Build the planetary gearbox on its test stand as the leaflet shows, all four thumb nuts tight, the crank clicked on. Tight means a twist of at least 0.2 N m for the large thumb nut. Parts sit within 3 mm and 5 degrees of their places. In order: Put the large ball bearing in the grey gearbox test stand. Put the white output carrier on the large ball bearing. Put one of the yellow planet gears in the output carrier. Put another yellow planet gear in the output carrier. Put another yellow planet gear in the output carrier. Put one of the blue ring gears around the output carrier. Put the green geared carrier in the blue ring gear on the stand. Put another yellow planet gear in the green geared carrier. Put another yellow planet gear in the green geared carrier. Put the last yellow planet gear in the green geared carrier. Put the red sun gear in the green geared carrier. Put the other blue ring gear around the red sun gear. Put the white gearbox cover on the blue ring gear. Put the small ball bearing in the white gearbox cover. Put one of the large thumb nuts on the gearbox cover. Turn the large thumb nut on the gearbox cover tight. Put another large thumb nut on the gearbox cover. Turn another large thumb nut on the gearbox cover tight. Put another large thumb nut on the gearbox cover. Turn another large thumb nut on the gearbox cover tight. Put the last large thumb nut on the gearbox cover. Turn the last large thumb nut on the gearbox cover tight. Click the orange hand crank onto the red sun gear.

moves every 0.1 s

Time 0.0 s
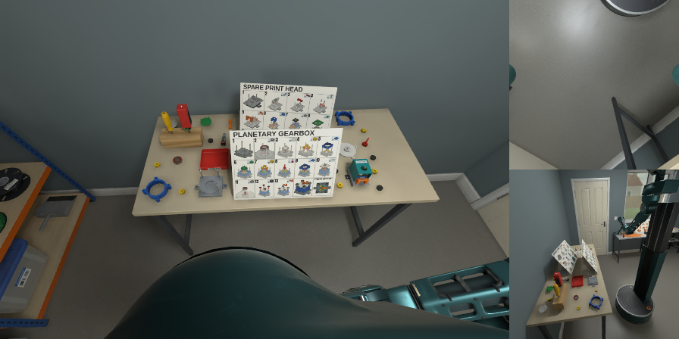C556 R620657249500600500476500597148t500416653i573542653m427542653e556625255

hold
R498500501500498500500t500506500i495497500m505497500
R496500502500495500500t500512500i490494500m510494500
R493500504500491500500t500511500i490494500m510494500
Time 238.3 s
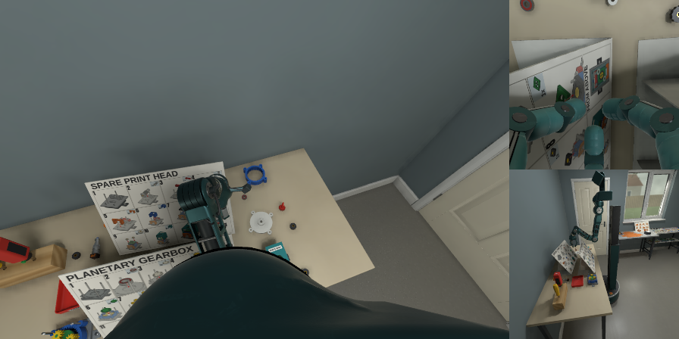C556 R474667328492600503462500407019t500482652i516509652m485509652e494646259

R553501513501514500500
R553503514500514500500
R553505515500515499500
R551508516500515498500
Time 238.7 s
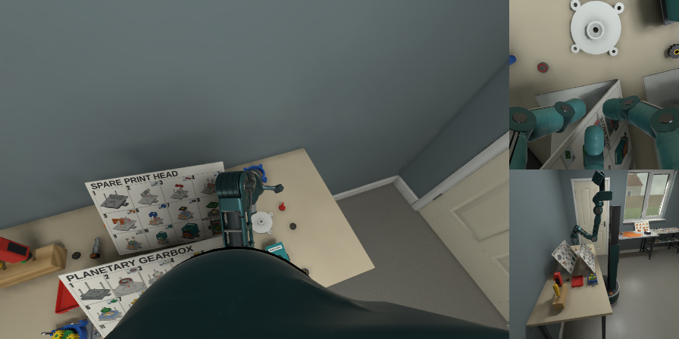C556 R497668334492600505444499417019t500482652i516509652m484509652e498646261

R549512518499515498500
R548516521498516498500
R545520523498517497500
R542525522497517496500
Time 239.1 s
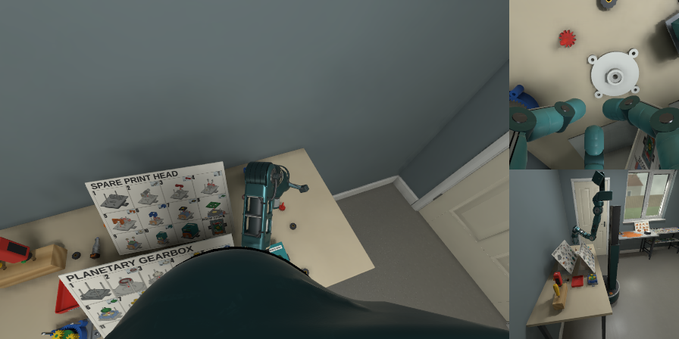C556 R517675342495600504427499432019t500482652i516509652m484509652e502644268

R536530519497516496500
R528533516497515496500
R516530510498510497500
R506522505
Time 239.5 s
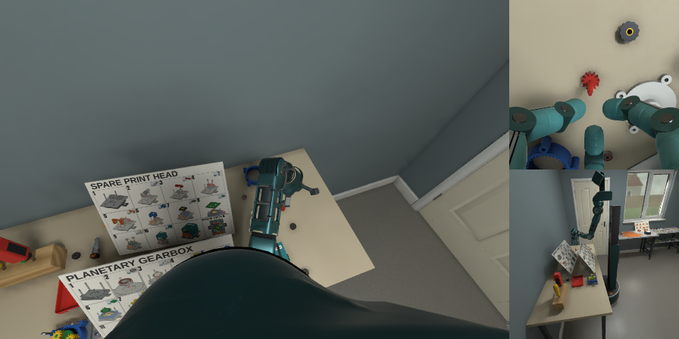C556 R529688348499600499414499448019t500482652i516509652m484509652e504641275

R500512501
hold
hold
hold
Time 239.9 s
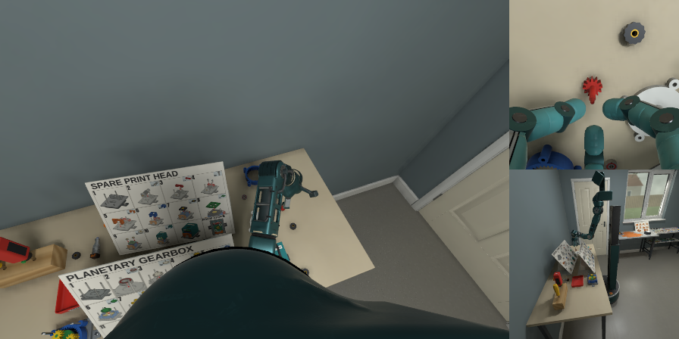C556 R530691349500600500414500449019t500482652i516509652m484509652e504641275

R500508501
R500516502
R500519501
R500518500
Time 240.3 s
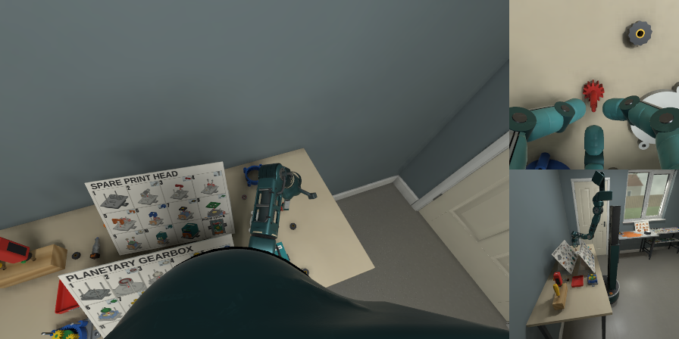C556 R530696349500600499414500449019t500482652i516509652m484509652e504641275

R500516499
R500513500
R500510500
R500508500
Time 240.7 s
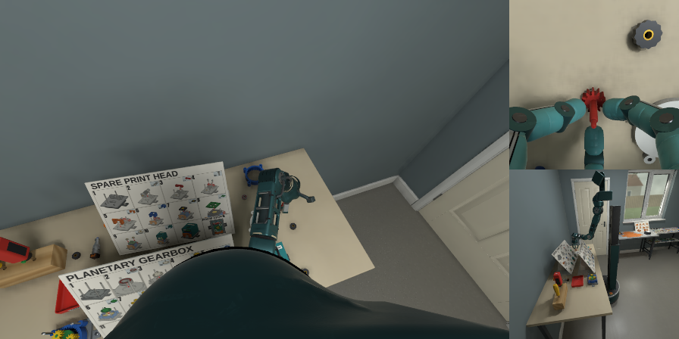C556 R530702349500600500414500449019t500482652i516509652m484509652e504641275

hold
hold
hold
R500500500t500505500i497498500m503498500
hold
